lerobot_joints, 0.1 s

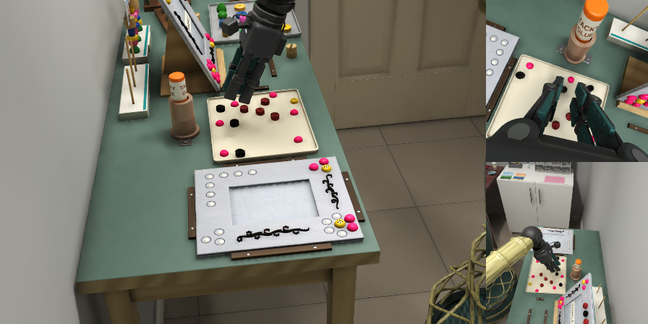R joints 116 41 78 121 88 72 -118, 673 -39 905, 39 15 -91, 35 -94 0, 23. Torso joints 422. Camera 409 1018 1510, 20 -79 -58, -98 -20 -6
{"j1.pos": 116.3, "j2.pos": 40.7, "j3.pos": 78.0, "j4.pos": 121.5, "j5.pos": 88.1, "j6.pos": 71.8, "j7.pos": -118.2, "grip.pos": 21, "t1.pos": 422.3}

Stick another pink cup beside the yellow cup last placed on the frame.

{"j1.pos": 115.7, "j2.pos": 44.1, "j3.pos": 76.6, "j4.pos": 119.4, "j5.pos": 87.6, "j6.pos": 71.2, "j7.pos": -122.0, "grip.pos": 21, "t1.pos": 421.5}
